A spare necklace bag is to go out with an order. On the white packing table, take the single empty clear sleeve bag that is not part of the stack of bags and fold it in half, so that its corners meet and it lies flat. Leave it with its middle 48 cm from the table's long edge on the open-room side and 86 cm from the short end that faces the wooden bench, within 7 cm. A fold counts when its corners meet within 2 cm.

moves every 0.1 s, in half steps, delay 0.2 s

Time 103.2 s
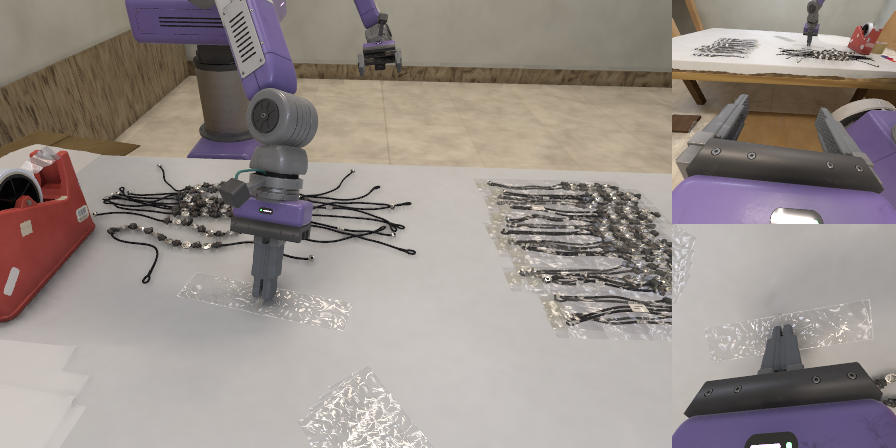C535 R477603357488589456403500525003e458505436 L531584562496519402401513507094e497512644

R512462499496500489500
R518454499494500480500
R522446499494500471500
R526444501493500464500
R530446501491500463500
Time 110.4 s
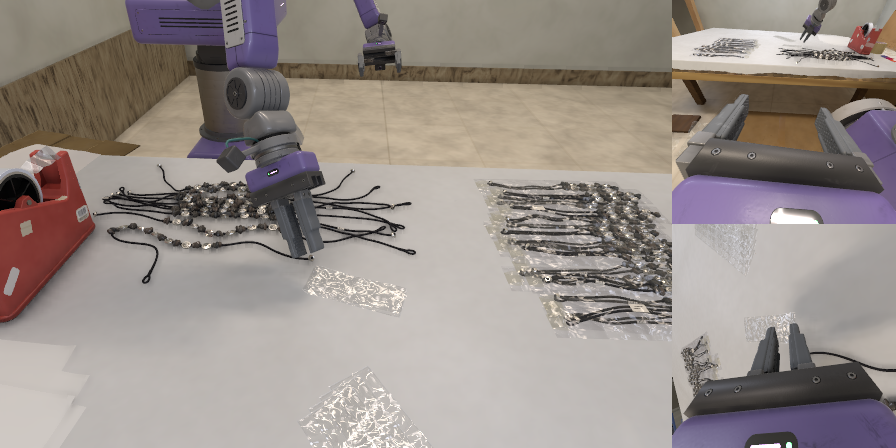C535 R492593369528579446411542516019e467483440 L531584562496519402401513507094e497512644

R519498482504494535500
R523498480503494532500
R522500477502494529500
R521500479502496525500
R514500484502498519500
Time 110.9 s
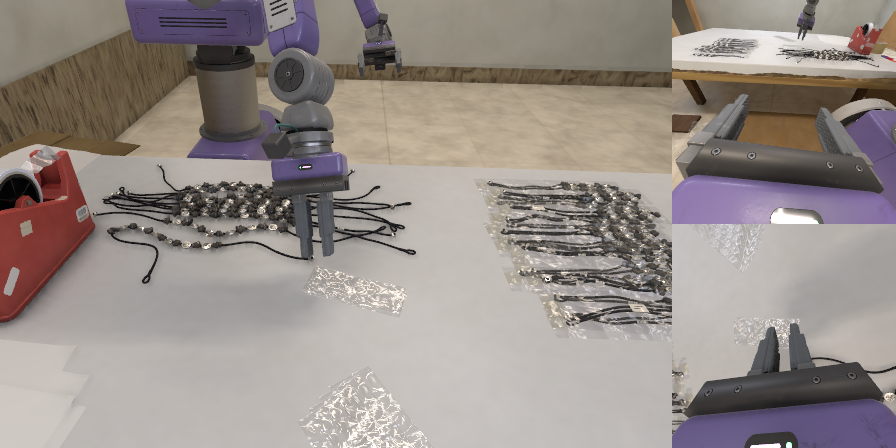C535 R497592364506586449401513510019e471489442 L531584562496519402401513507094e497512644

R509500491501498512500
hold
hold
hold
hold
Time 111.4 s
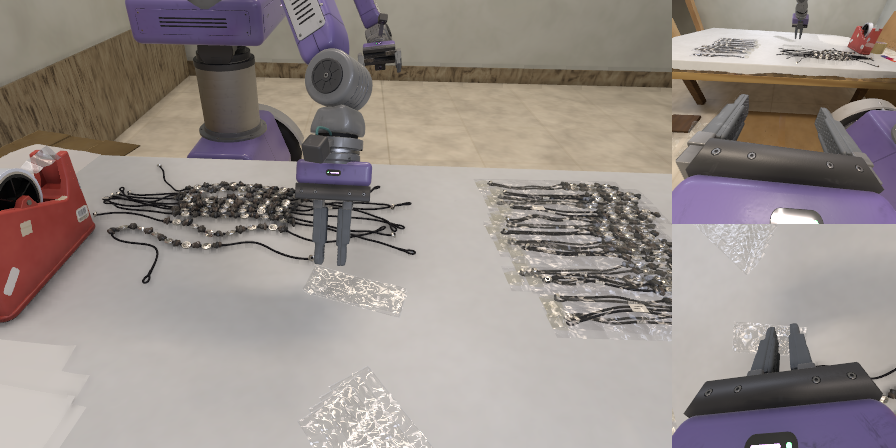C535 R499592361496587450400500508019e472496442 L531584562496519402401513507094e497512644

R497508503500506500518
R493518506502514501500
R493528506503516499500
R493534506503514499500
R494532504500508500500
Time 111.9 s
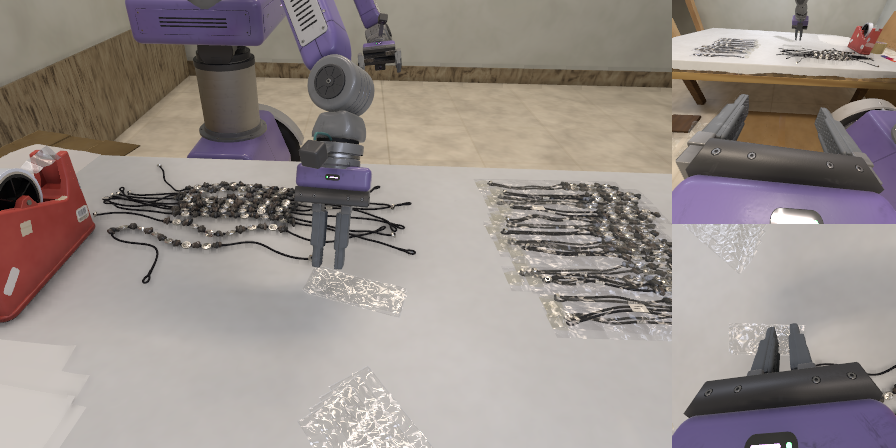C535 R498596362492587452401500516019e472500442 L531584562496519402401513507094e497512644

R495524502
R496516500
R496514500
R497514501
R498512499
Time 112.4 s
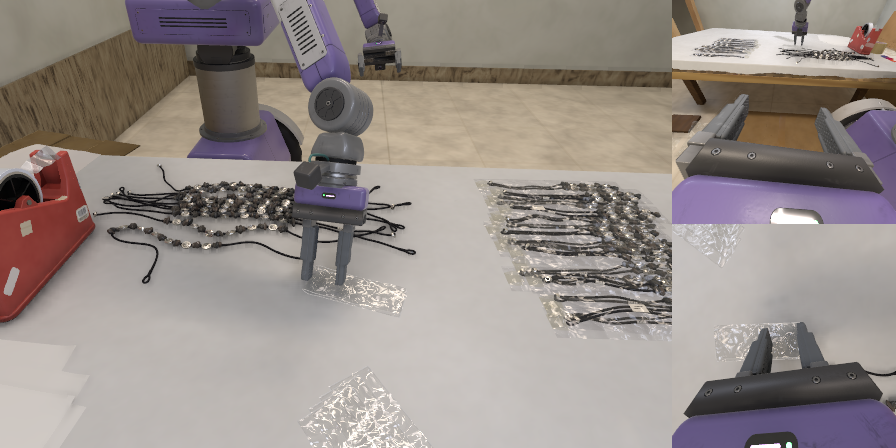C535 R497602363491587452402500520037e471507443 L531584562496519402401513507094e497512644

hold
R499506502
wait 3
R499506497500498500500
R499506493497496501500
R500504487495490502500
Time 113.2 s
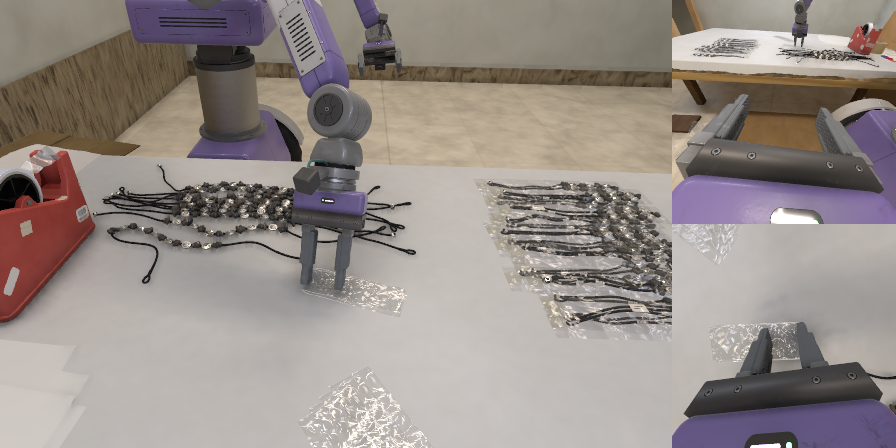C535 R497603363491587452402500519037e471509443 L531584562496519402401513507094e497512644

R501504483490486502500
R501504478488484501500
R502504477488482501500
R501504474488482501500
R500504476488482501500
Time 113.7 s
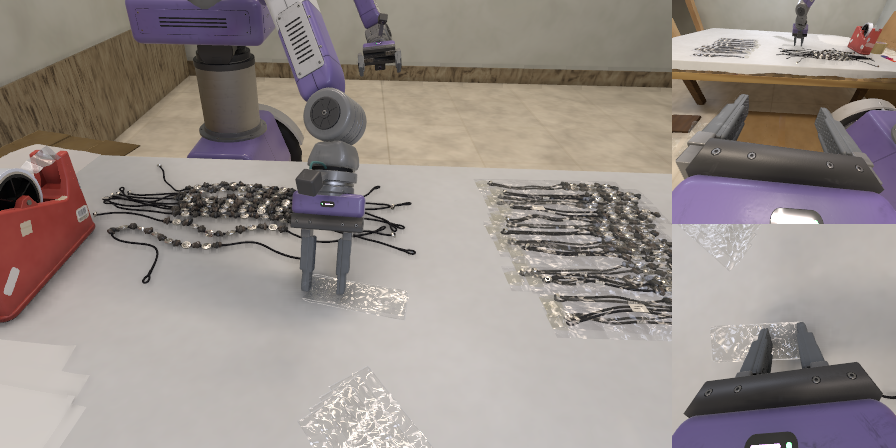C535 R497603358496583444400500508037e471510443 L531584562496519402401513507094e497512644

R499504478489484499500
R499504478489486499500
R499504482493490501500
R499504488
R498504495
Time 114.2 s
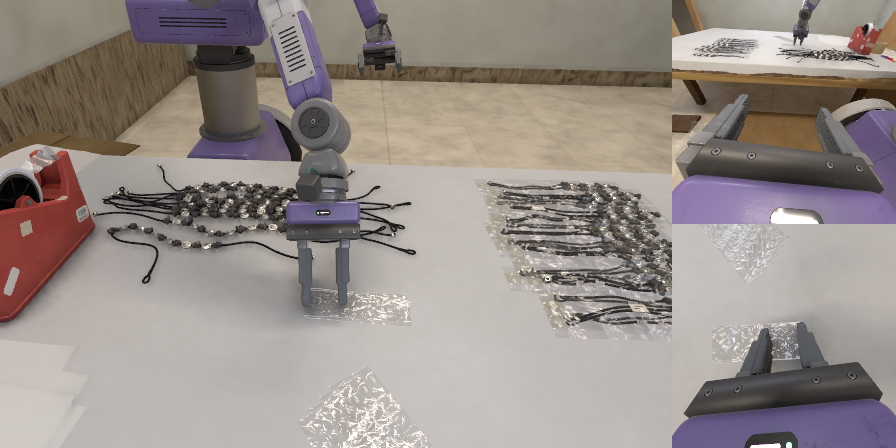C535 R498603352504577436400500493037e469513443 L531584562496519402401513507094e497512644

hold
R498504499
hold
hold
R497498501
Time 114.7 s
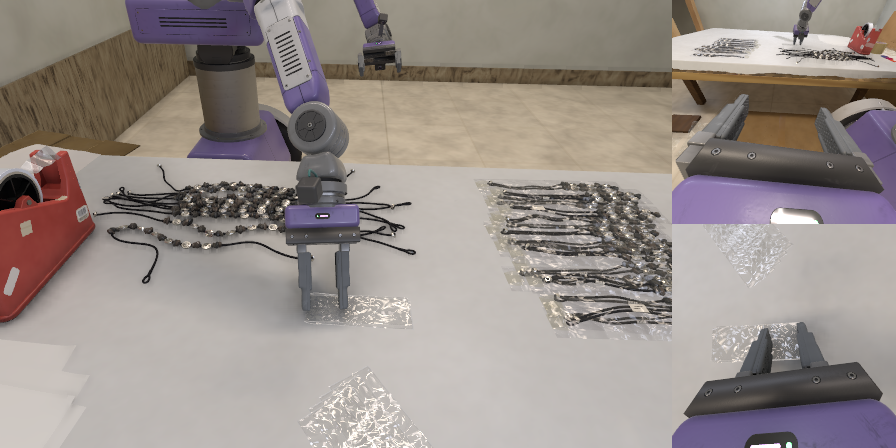C535 R498603350505576436400500492037e468514443 L531584562496519402401513507094e497512644

R499488502
R501470503
R499452506503500499514
R499436517507500499500
R497430530513500501540
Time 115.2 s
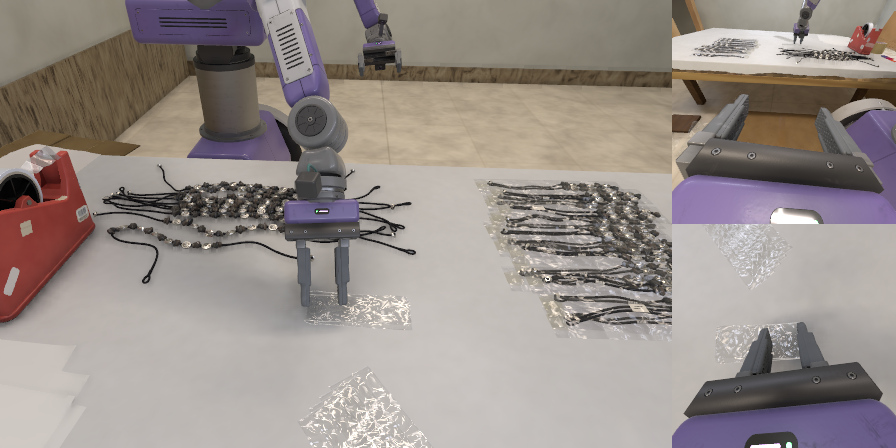C535 R498598351505577436400500492037e471505442 L531584562496519402401513507094e497512644

R495430544519500502540
R495440555525500503540
R496456557530500503540
R499474555530500503532
R499488539523500502500
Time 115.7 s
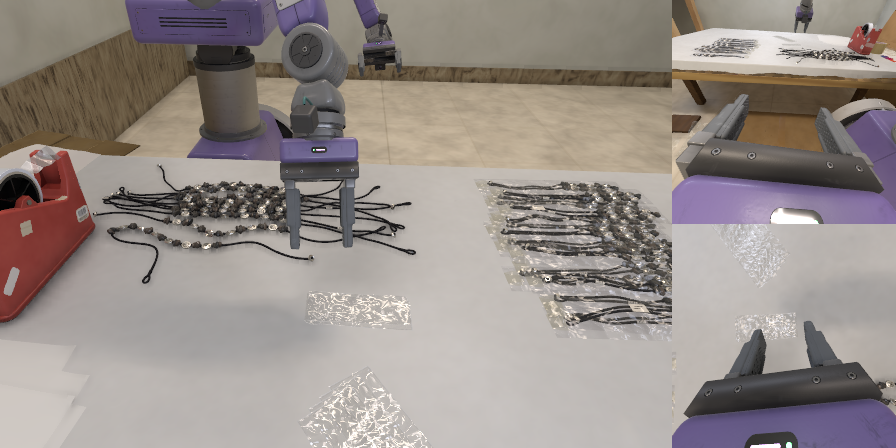C535 R497581362504586449400500493069e466479440 L531584562496519402401513507094e497512644

R500496524515500500500
R499500511
R498500504
hold
hold
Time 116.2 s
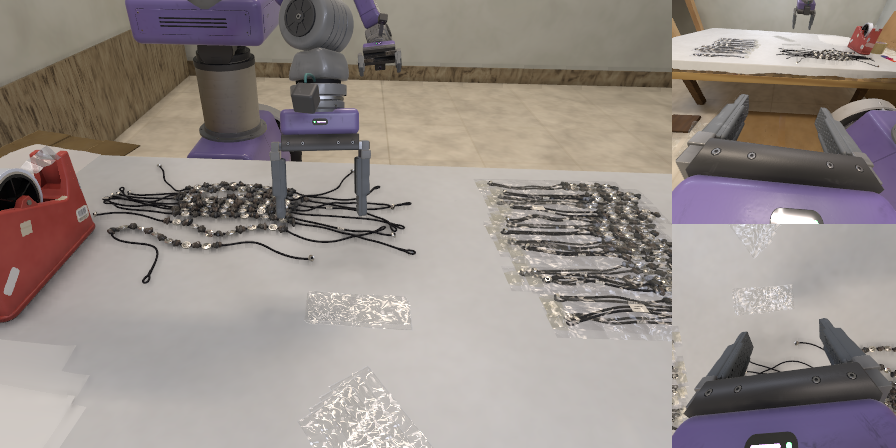C535 R496578369503593462400500493094e462475438 L531584562496519402401513507094e497512644

hold
hold
hold
hold
hold
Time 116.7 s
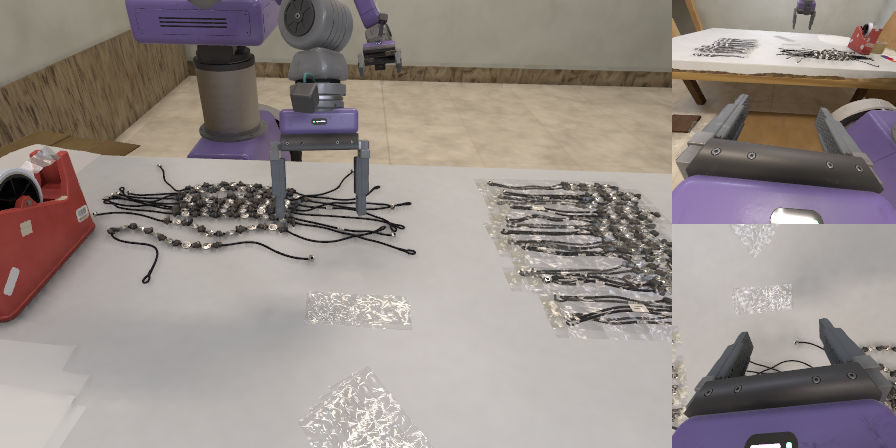C535 R496578369503593462400500493094e462475438 L531584562496519402401513507094e497512644

hold
hold
hold
hold
hold
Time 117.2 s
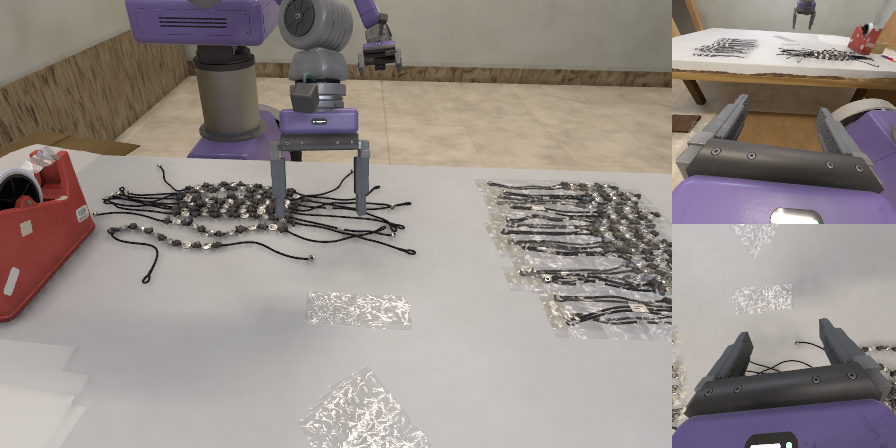C535 R496578369503593462400500493094e462475438 L531584562496519402401513507094e497512644

done
